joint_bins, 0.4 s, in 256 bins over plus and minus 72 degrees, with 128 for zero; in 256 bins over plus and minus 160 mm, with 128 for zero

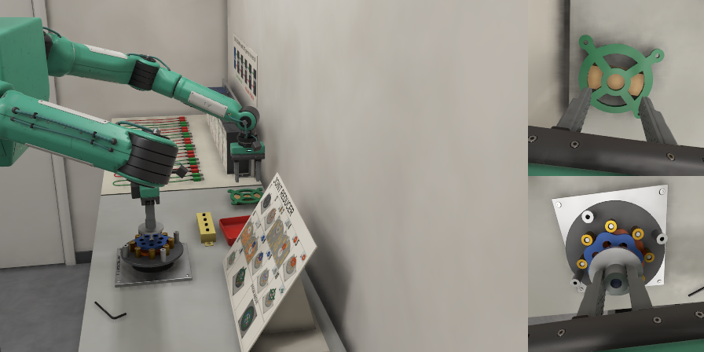R joints 74 10 -108 106 68 -76 90, 403 54 134, 0 0 -100, 20 -98 0, 26. L joints 66 47 -88 58 -96 68 -71, 678 473 90, -1 0 -100, -99 -11 1, 59. Torso joints 817. Base. Camera 609 -1414 843, 6 93 -37, 100 -6 1

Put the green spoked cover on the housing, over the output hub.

127 127 127 127 127 129 128 1 125 125 128 123 128 125 126 138 128 128 128 128
